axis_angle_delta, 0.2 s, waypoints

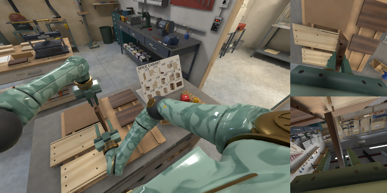R 468 -4 1040, 100 -1 1, 1 100 0, 50. L 556 -5 1118, -3 0 -100, -2 -100 0, 16. Base. Head -30 45. Camera 93 -41 1552, 61 -35 -71, -50 -87 0

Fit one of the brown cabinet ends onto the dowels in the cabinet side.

right position: -0.1 0.0 0.1; rotation: 0.23 0.94 0.26 0.5
left position: -1.0 0.9 -0.5; rotation: 0.04 -0.77 0.64 1.4; gripper: 0.0
base: 0.0 0.0 0.0
head: 0.2 0.0
